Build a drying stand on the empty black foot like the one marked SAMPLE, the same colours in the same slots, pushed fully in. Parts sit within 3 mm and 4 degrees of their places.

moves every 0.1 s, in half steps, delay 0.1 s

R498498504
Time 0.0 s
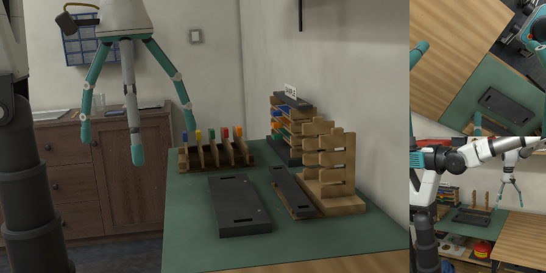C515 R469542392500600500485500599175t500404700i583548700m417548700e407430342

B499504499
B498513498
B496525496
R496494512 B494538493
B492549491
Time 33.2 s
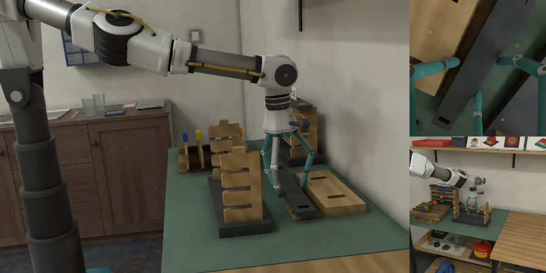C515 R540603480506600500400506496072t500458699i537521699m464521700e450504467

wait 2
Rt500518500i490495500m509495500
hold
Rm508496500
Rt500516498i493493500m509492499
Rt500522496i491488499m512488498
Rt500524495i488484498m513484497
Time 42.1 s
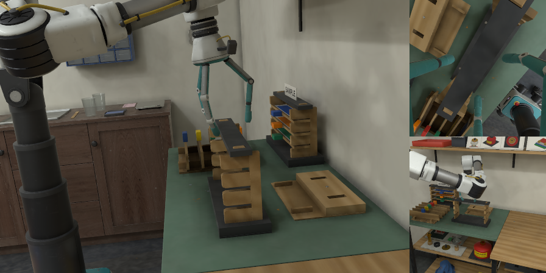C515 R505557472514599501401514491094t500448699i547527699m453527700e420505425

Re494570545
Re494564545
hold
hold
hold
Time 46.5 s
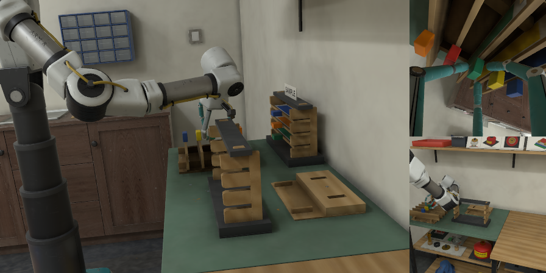C515 R495585562487579560401494487036t500476699i521512699m479512699e428534471

hold
hold
R498498501t500513500i488493500m511494500
Rt500520496
Rt500521495
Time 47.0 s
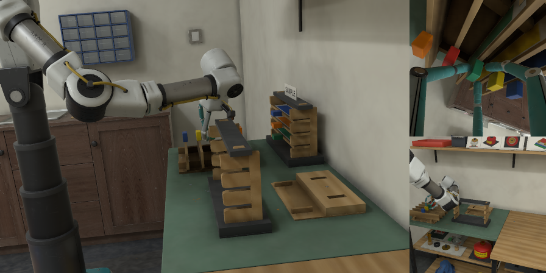C515 R495586562487579560401494488019t500485699i513510700m487511700e428534471

Rt500524492i493494500m509493499
Rt500526489i491489498m511487497
Rt500526489i488483496m513479495
Rt500526489i487478493m513473492
Ri487473490m513471490
Ri489472490m512471490
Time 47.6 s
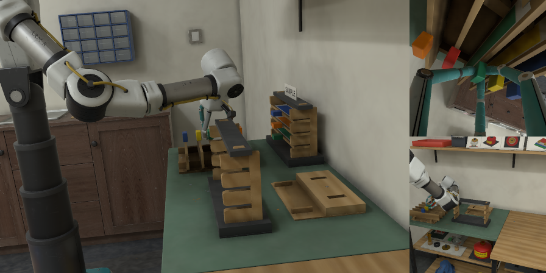C515 R495586562487579560401494487015t500489698i511511702m491512702e428534471

hold
hold
R499488503
R499476503
R501450502
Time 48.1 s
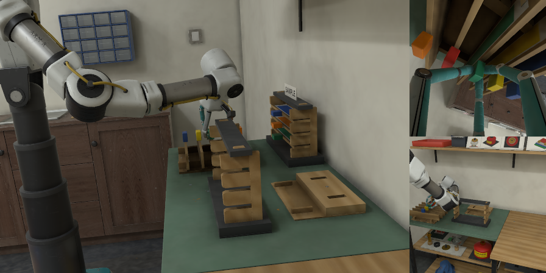C515 R495585562487579560401494488014t500486699i511508701m490509701e428534471

R500426500502500499500e513486494
R494404494504498495500
R485396484505498490500
R470402465510498479500
R453416442514496470500
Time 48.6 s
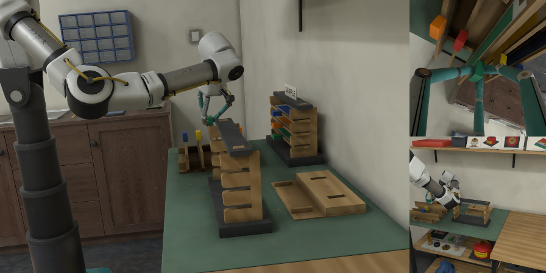C515 R494568560491578562401499487014t500486699i511507701m490508701e428532466

R437436422518496462500
R425450408519494456500e379524378
R418470396518494455500e353520374
R416484390517496453500
R421504382516496451500
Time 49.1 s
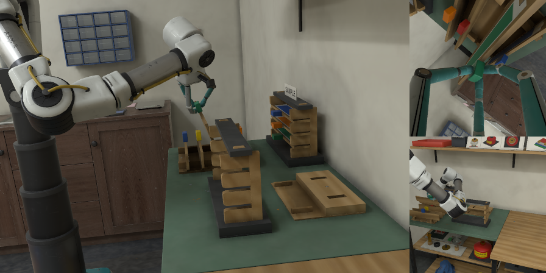C515 R483559545509571570404525486014t500486699i511507701m491508701e405536443

R427518378513498451500
R438532373513498451500e307480414
R450540373510500450500e312484444
R464550373509500448500e323494477
R475558375507502448500e338504508
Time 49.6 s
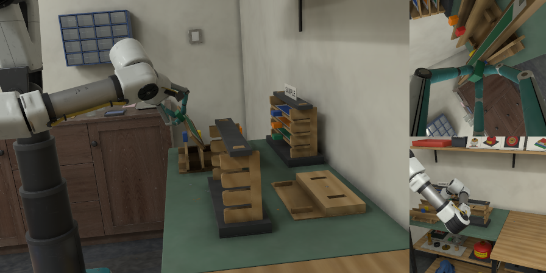C515 R471563521529558576418556488014t500486699i511507701m491508701e368534428

R484566377505504449500e357518537
R488570379505506449500
R490574380502508448500
R493576383501510447500
R495576391499510448500
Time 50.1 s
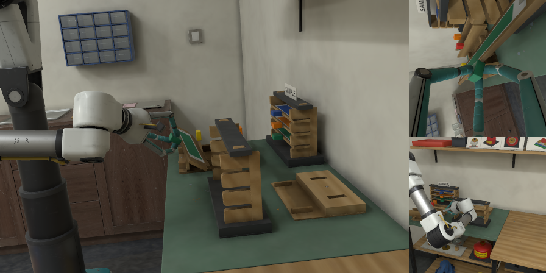C515 R470575497548541577442581493014t500485699i511507701m490508701e344539438

R501574399499512448500
R503570410498512449500
R508568421496514450500
R509562430494514451500
R512558437495514453500
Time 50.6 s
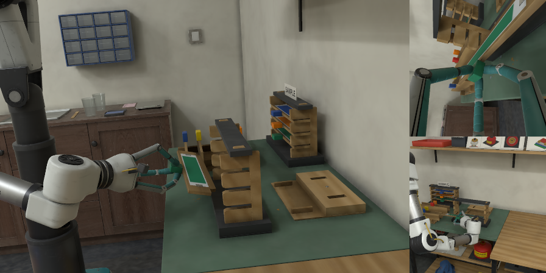C515 R472588477565522572472596495014t500485699i511507701m490508701e343548455

R510546450496512462500
R508534464497510473500
R504520481497506485500
hold
R499502498
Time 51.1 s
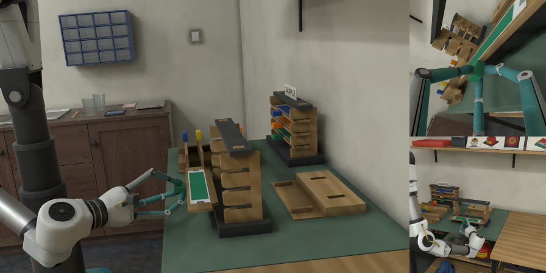C515 R474596468573509567493600495014t500485699i511507701m490508701e349552461

R500498500499500498500
hold
hold
R502496503
R507496503502500499500
R515494505503500501500
